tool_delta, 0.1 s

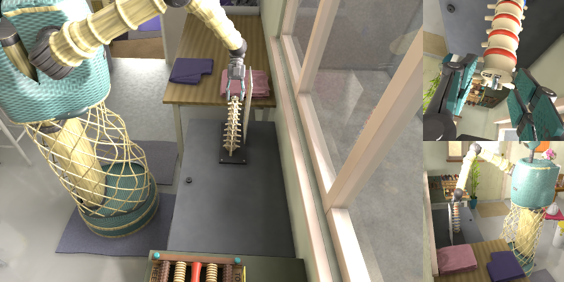R 112 781 1035, -4 76 -65, 100 0 -6, 51. Base. Camera 1171, 0 72 69, 100 0 0

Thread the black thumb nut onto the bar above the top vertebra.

R500500471 B500500500
